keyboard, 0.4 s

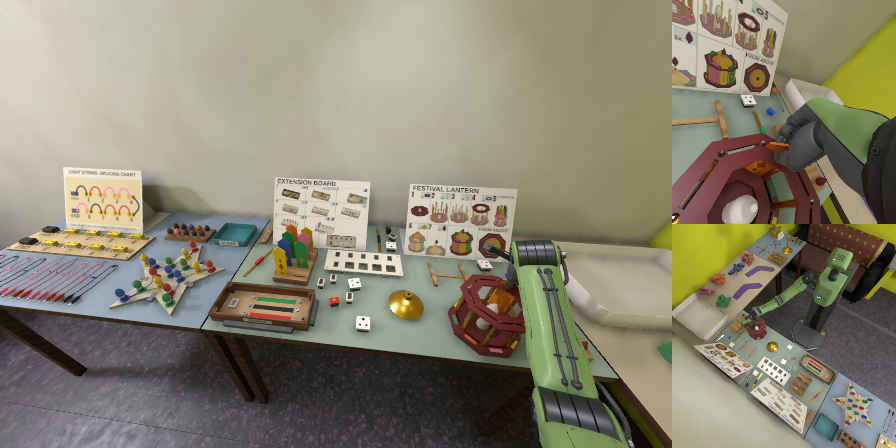R 509 514 432, 7 100 3, 80 -8 60, 9, tips 16 36 123, 24 60 126, 7 60 125, -10 42 58. Base. Camera 1447, 0 58 82, 100 0 0

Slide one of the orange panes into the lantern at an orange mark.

> r4 z12 thumb -1 -5 0 ring 0 -1 5
